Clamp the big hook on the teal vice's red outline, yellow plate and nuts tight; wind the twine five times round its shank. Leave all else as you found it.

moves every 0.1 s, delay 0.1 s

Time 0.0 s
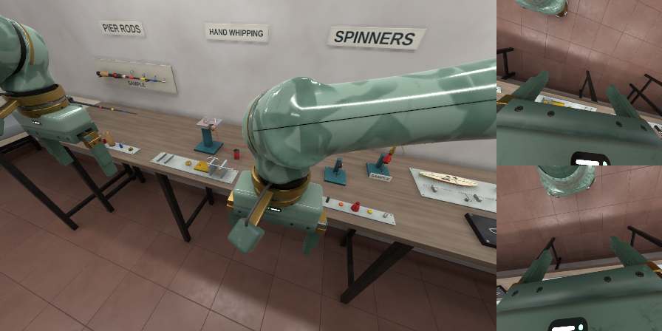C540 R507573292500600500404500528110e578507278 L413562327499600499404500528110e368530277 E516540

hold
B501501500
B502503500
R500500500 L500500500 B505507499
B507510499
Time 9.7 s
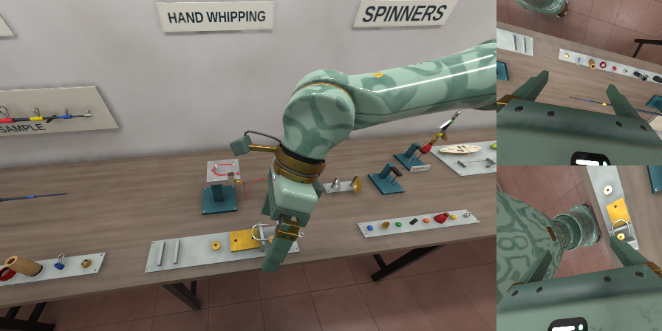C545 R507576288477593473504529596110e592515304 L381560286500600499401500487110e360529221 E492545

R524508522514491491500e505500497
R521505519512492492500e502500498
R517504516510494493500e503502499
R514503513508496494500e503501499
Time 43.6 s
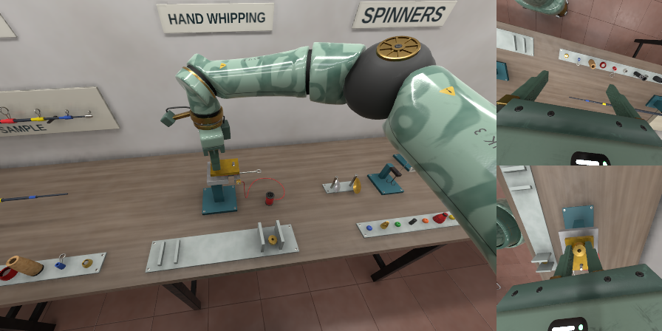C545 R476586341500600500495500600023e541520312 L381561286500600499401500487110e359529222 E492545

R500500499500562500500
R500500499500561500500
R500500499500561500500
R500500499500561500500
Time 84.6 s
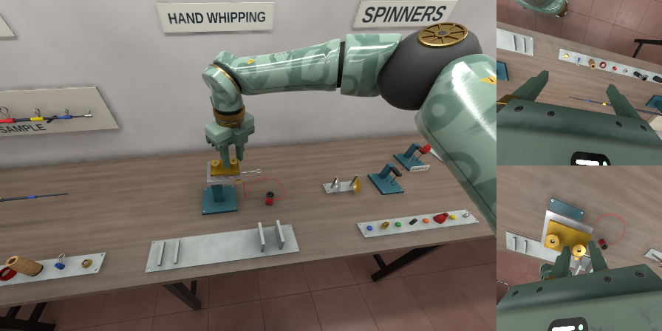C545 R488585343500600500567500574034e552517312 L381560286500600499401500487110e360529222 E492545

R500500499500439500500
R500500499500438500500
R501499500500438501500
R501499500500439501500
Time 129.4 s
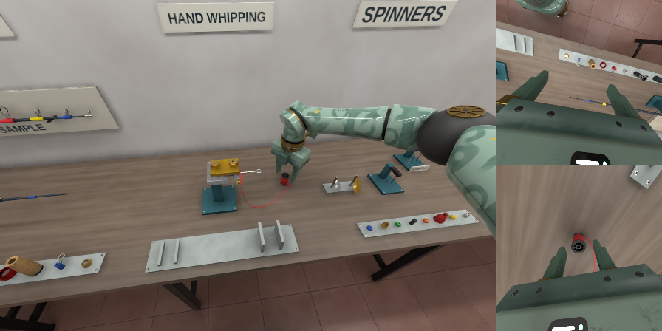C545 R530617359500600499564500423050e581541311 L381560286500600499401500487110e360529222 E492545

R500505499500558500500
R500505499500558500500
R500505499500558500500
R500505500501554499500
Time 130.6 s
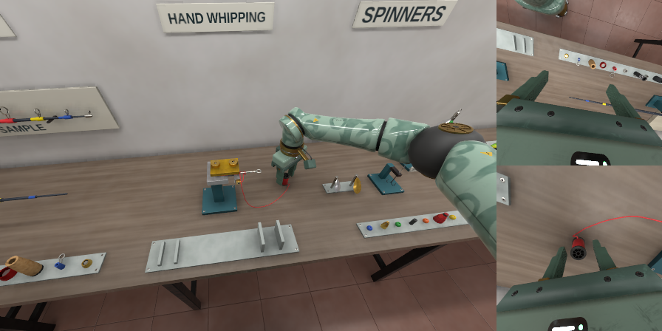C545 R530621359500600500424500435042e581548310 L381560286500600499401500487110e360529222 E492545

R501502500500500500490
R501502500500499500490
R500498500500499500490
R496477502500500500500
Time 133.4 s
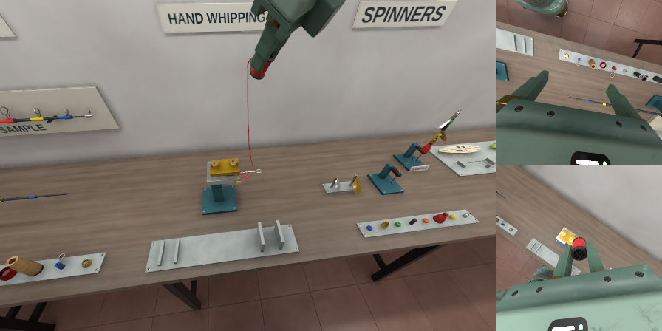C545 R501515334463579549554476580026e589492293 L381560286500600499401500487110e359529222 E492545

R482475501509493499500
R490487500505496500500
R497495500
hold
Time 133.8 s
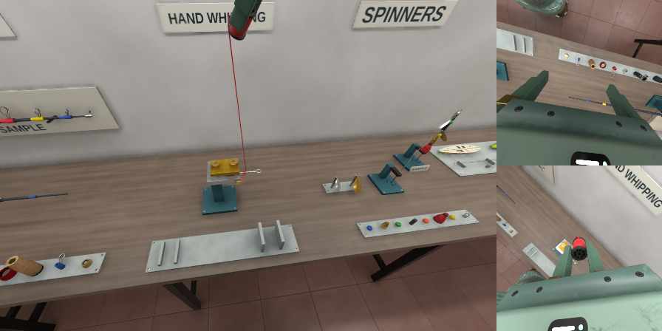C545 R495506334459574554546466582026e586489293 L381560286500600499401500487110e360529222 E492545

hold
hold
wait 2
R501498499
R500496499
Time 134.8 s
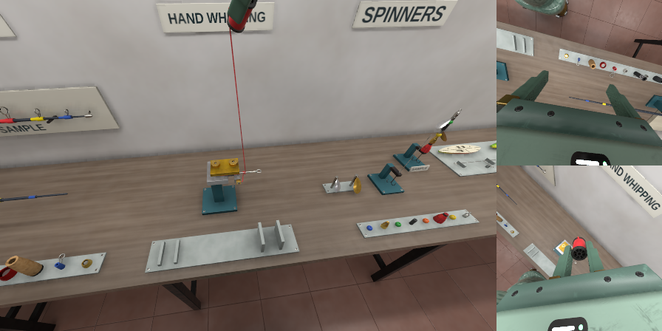C545 R495504334459574553546466582026e585488292 L381560286500600499401500487110e360529222 E492545

R500493500501500501500
R500499499500500500500
R500501499500500500500
hold
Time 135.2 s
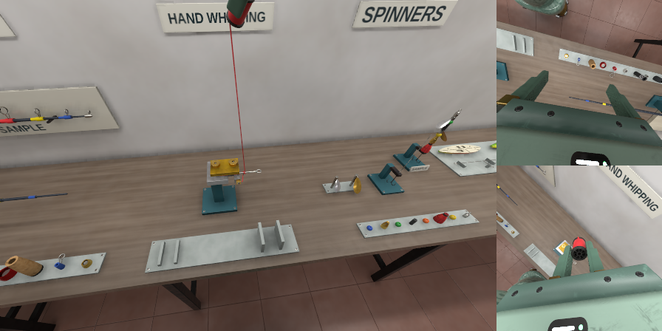C545 R495503334459574553546466582026e584488292 L381560286500600499401500487110e360529222 E492545

hold
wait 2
R503500495501499500500
R513503477505494496500
R523506457508489492500
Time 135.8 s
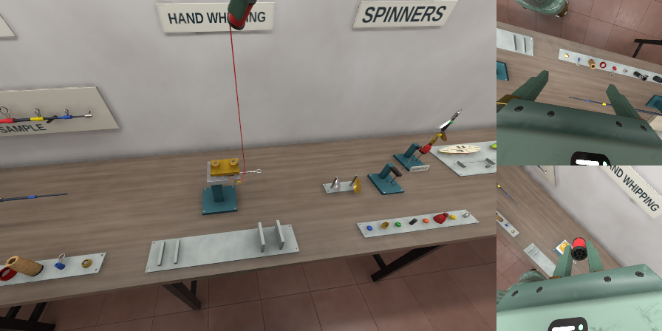C545 R496503332459574554544465582026e585488292 L381560286500600499401500487110e360529221 E492545

R529510445508485489500
R529515444507482486500
R526523447507479483500
R522531453506477480500
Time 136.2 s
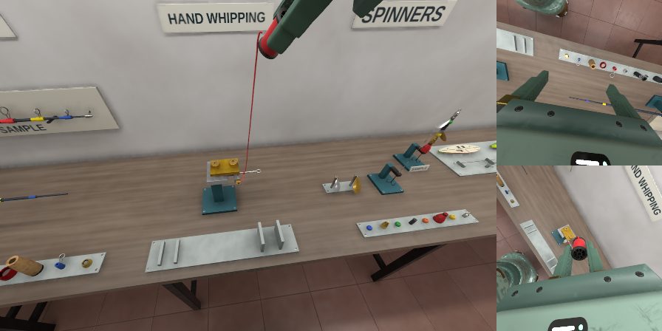C545 R507508311459574554518448584026e598489284 L381560286500600499401500487110e359529222 E492545

R512543470503472476500
R500555488499468472500
R492561504497467472500e480507523
R490562511497469475500e476508525
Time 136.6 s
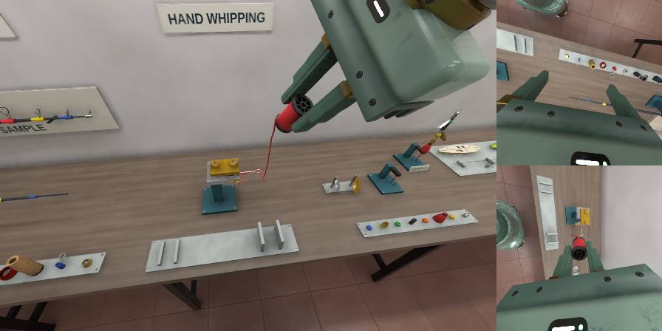C545 R511528301468585541464449578026e601492285 L381560286500600499401500487110e359529222 E492545

R492560515495473480500
R494558518493478485500
R495558522491481487500
R497557523491481487500
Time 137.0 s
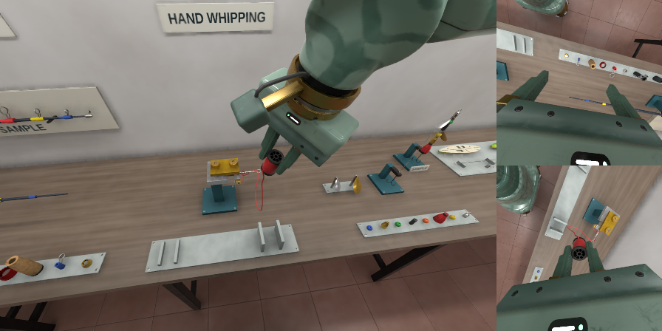C545 R507553308481596522426471560026e592498296 L381560286500600499401499487110e359529222 E492545

R500556524491481487500
R505555525492481487500
R514551528494479491500
R523547531497477495500
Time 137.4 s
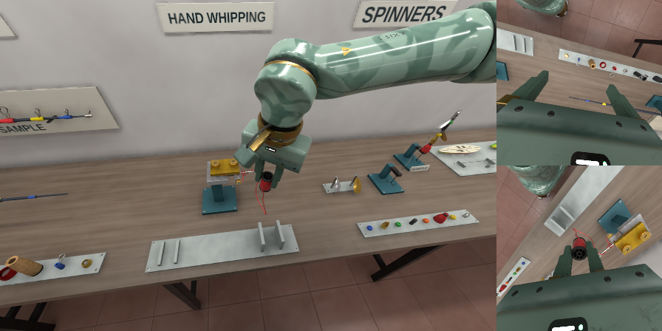C545 R509580320496600504406495534026e582510306 L381560286500600499401500487110e360529222 E492545

R530542534498478497500
R532539537498478497500
R528535542499479498500
R524533547501480499500
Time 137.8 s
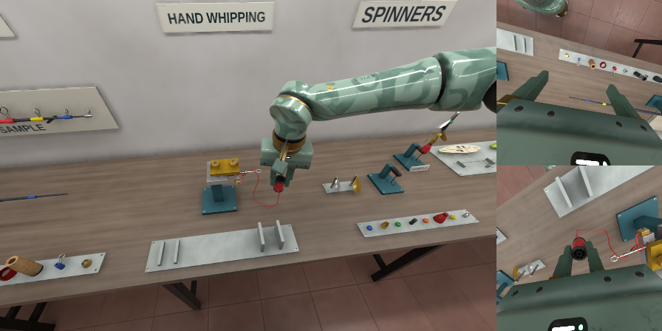C545 R521597335500600499400500503026e585519308 L381560286500600499401500487110e359529222 E492545

R521531550502481500500
R519531549501482500500
R514532540501487500500
R508532529501492500500
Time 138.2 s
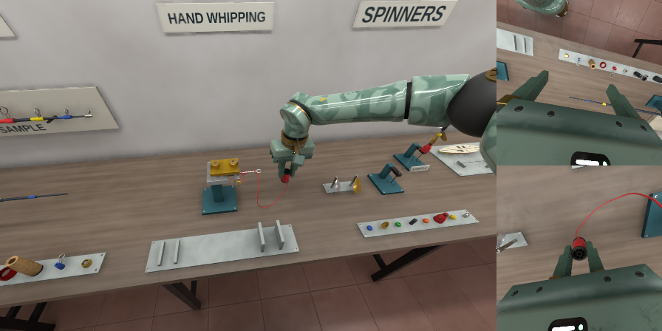C545 R529609353500600499402499479026e582526310 L381560286500600499401500487110e359529222 E492545

R504527517
R501520508502499500500
R500513503
R499509502
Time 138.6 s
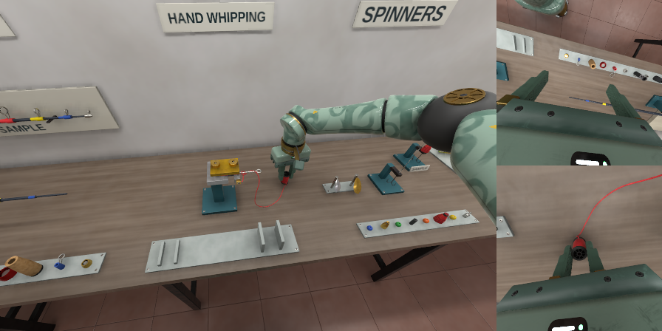C545 R530620359500600501403500474026e577536312 L381560286500600499401500487110e360529222 E492545

R499504501
hold
hold
R500500500500500500500
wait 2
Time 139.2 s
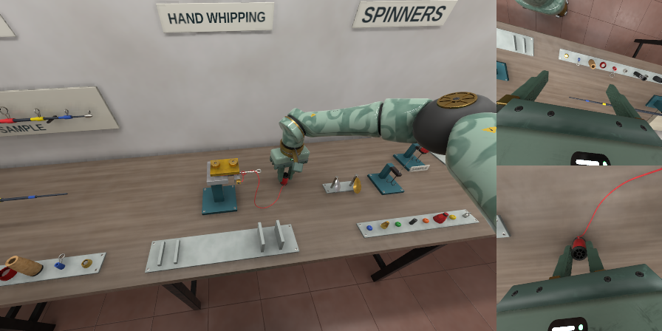C545 R530621360500600501403500474026e577536312 L381560286500600499401500487110e359529222 E492545

hold
R500500500500500500500
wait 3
R500500500500500500524
hold
hold
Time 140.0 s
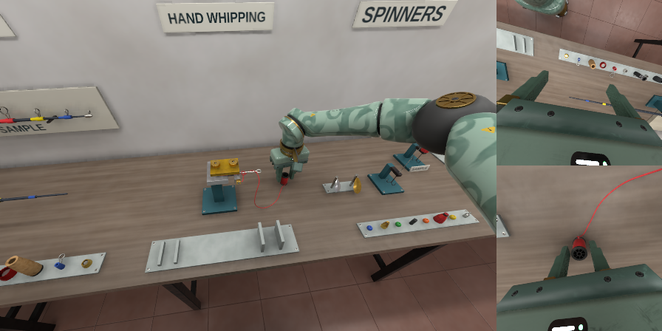C545 R530621360500600500403500474049e576536313 L381560286500600499401500487110e360529222 E492545

R500499499
R500498499500502500500
R500494499500520501500
R500488498500542501500
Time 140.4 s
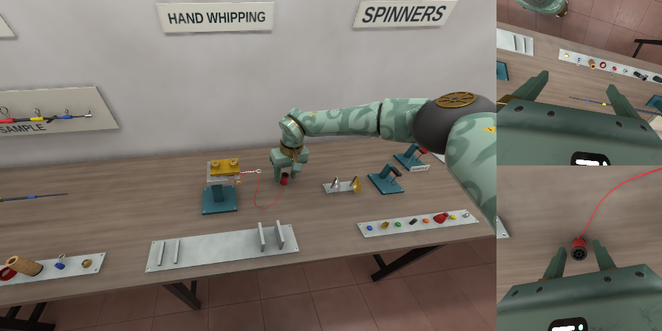C545 R530620359500600500401500485050e577536312 L381560286500600499401500487110e360529222 E492545

R501488498499555500500
R500491498499558500500
R500496499500558500500
R500499500500558499500
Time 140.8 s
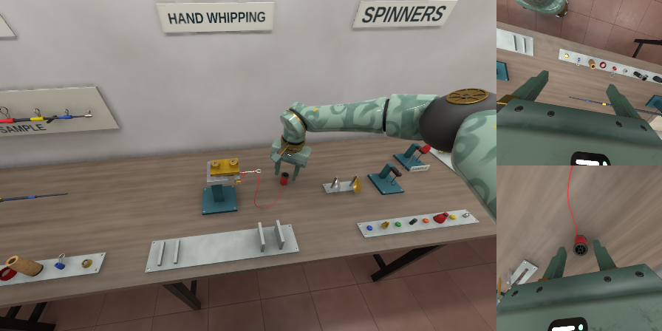C545 R530617359500600500416500554050e578535312 L381560286500600499401500487110e360529222 E492545

R500499500500558499500
R500499499500558500500
R501500499501558500500
R500500499500558500500
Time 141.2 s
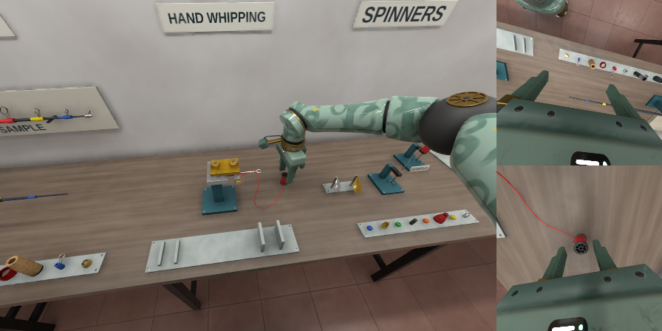C545 R530617359500600500496500600050e579537312 L381560286500600499401500487110e360529222 E492545

R500500500500558500500
R500499500500558500500
R500499499500557499500
R500500499500558499500
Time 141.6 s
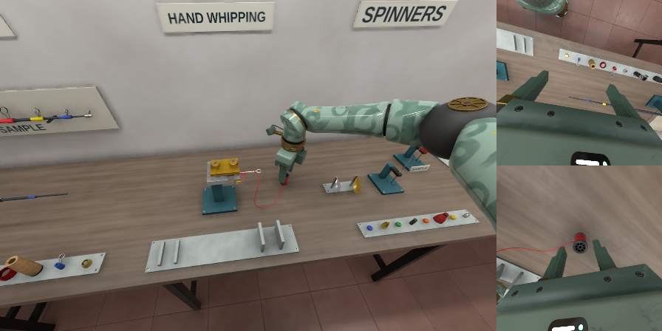C545 R530617359500600499564501577050e580538312 L381560286500600499401500487110e360529222 E492545

R500500500501558500500
R500500500501558500500
R500499499500558500500
R501500499500558499500
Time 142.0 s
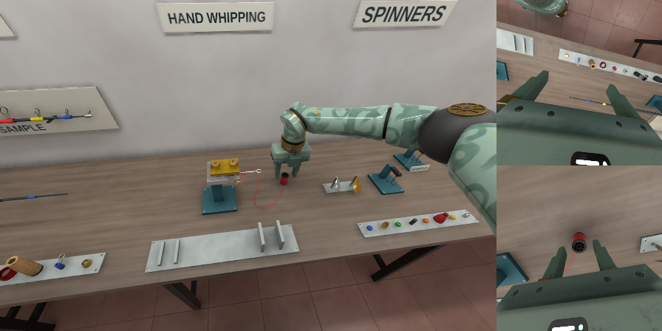C545 R530617359500600500600500491050e581541311 L381560286500600499401500487110e359529222 E492545

R500499500500558499500
R500500500500558500500
R500501499500558500500
R500502499500558500500
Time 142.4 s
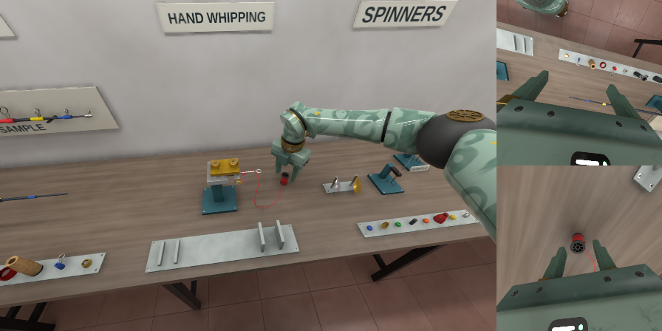C545 R530617359500600500567500426050e581543311 L381560286500600499401500487110e360529222 E492545

R500504500500558499500
R500505500500558499500
R500505499500557500500
R501505499500557500500e501507499
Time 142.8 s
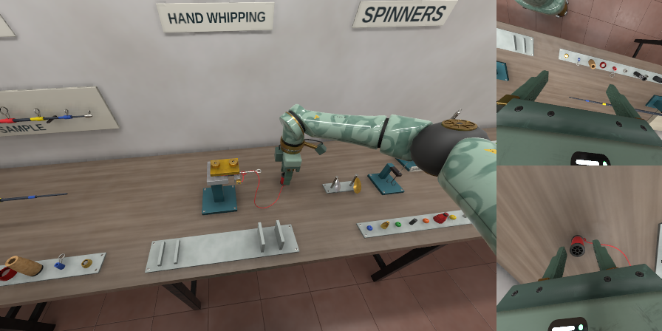C545 R530619359500600499489499401050e581547310 L381560286500600499401500487110e360529222 E492545

R501505499500552500500
R499503500501545499500
R500502500500528499500
R500501499500511500500
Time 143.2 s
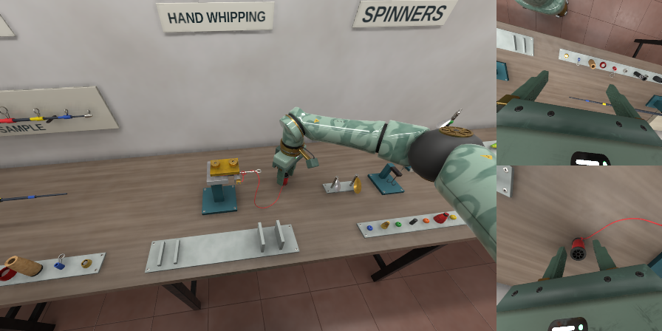C545 R530620359500600500427500432050e581550310 L381560286500600499401500487110e360529222 E492545

hold
hold
hold
R500501502500499500490
R500503503500499500460
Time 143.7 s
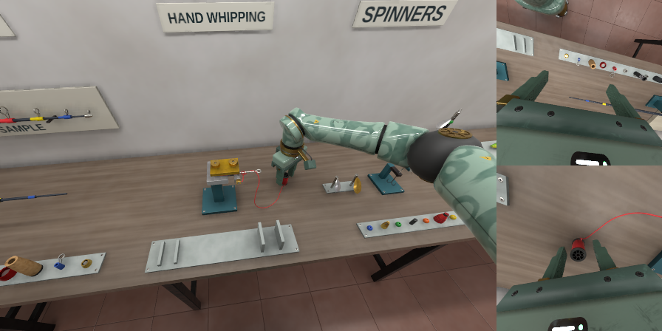C545 R530621359500600500424500435050e581550310 L381560286500600499401500487110e360529222 E492545

R500503502500500500460
hold
hold
R500497501
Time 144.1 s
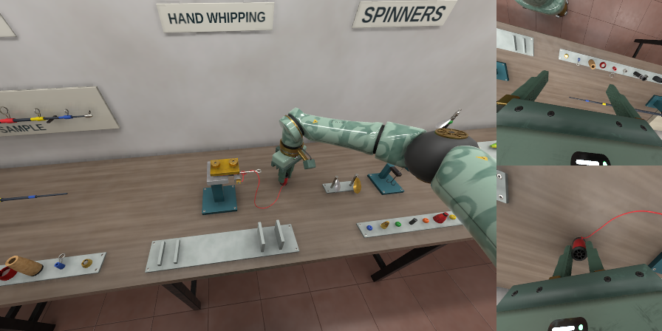C545 R530621360500600500424500435026e580551310 L381560286500600499401500487110e360529222 E492545

R496476502
R489453503500496500500
R481450501500479500500
R476462499500461500500
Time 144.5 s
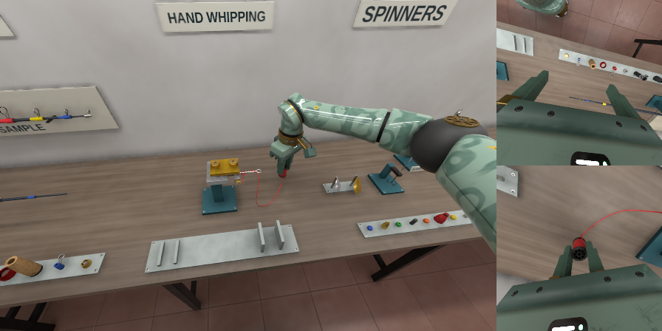C545 R527609361500600500428500431026e580545311 L381560286500600499401500487110e359529222 E492545

R471474498500451500500
R469478498500449500500
R467478496500448500500
R467477494500448500500
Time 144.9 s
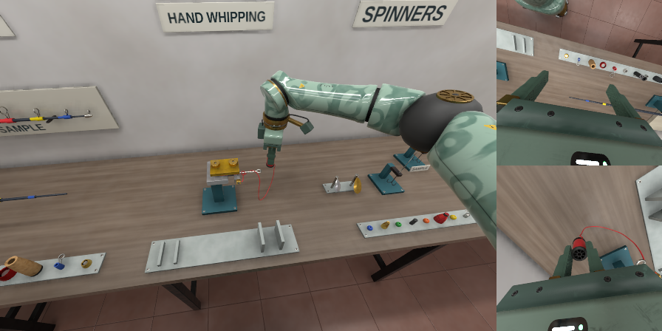C545 R513596360500600500500500400026e569534314 L381560286500600499401499487110e360529222 E492545

R468474488501448501500
R470470482503449501500
R471465475504449502500
R472461470505449502500
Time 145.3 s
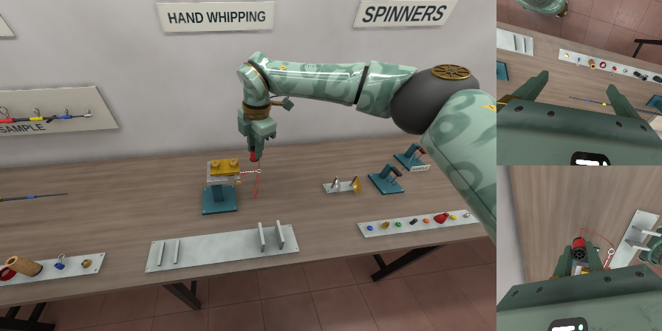C545 R500584353498600503568504427026e563525314 L381560286500600499401500487110e360529222 E492545

R475459467507449501500
R478458466509450501500
R483455469512452501500
R487449473515453501500
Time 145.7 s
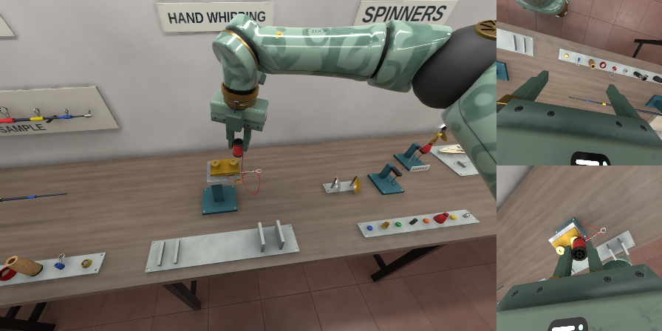C545 R491569341493599512598509484026e564516312 L381560286500600499401500487110e360529222 E492545

R493442479517457501500
R497438485519462501500
R498434491522464500500
R496434494523464499500
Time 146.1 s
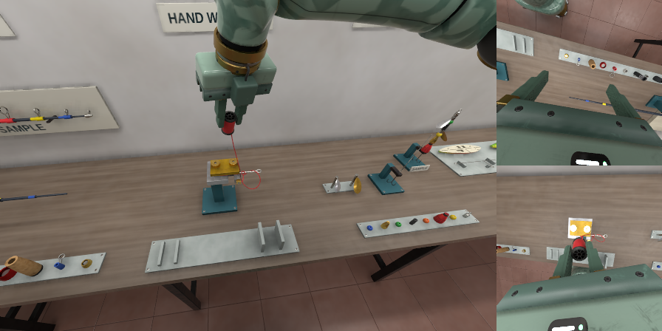C545 R488544333479593530589505546026e570503306 L381560286500600499401500487110e360529222 E492545

R494437497524465496500
R493443498524468494500
R493455499519475495500
R495467499514482497500
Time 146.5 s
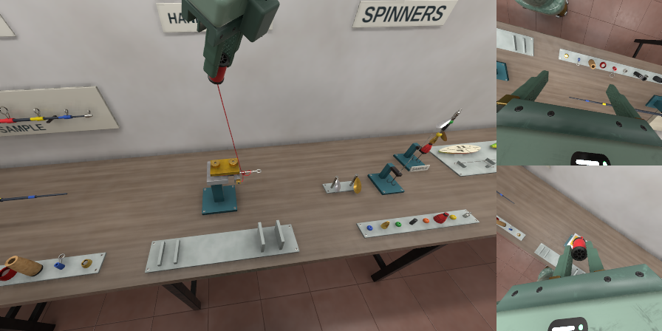C545 R485519331466581547556478580026e574491299 L381560286500600499401500487110e360529222 E492545

R497483500508490499500
R499494500
hold
hold
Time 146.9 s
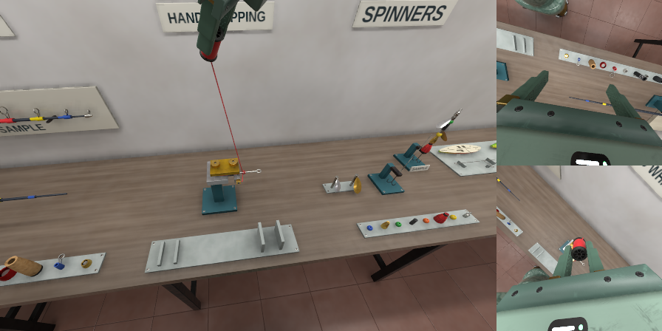C545 R484513331462578550545469584026e575489296 L381560286500600499401500487110e359529221 E492545

hold
R501497500500500500500
R500495500
R499494499
R499493498
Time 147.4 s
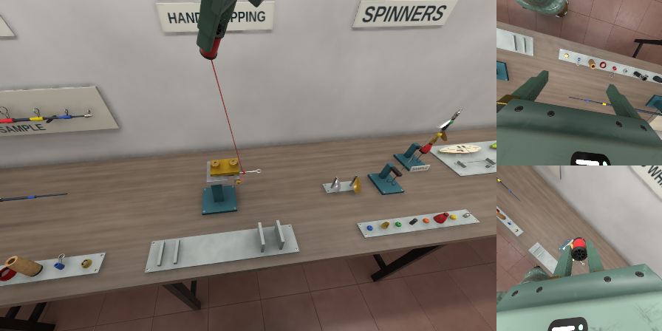C545 R484512331462578549545469584026e575489296 L381560286500600499401500487110e359529221 E492545

R499492498
R501501499
hold
hold
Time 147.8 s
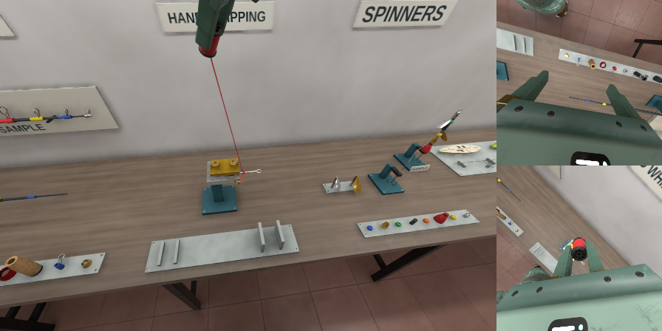C545 R484512331462578549545469584026e574488296 L381560286500600499401500487110e360529221 E492545

R500499499
hold
hold
R519501480503494496500
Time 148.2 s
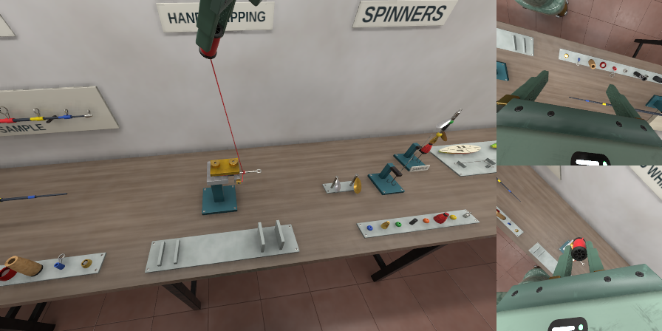C545 R484512331462578550545469584026e575488296 L381560286500600499401500487110e360529221 E492545

R538503461506488492500
R548507452507484489500
R547511452505482487500
R544519454504480485500
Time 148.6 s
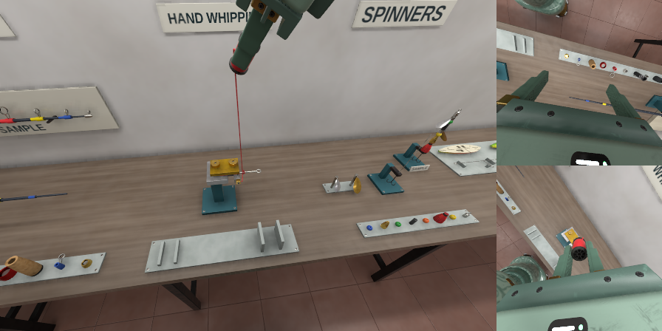C545 R499514316462578550526457587026e587489291 L381560286500600499401500487110e359529222 E492545

R540527458504477482500
R526540474503470478500
R510552492501464474500
R497560507498462473500
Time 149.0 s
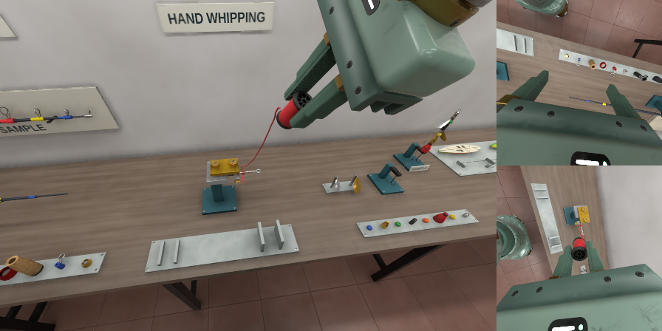C545 R512528303468585541479451585026e601493286 L381560286500600499401500487110e359529222 E492545

R492561515496464476500
R493561518494469481500e477514524
R496560520492474485500e478518523
R497560521491477486500
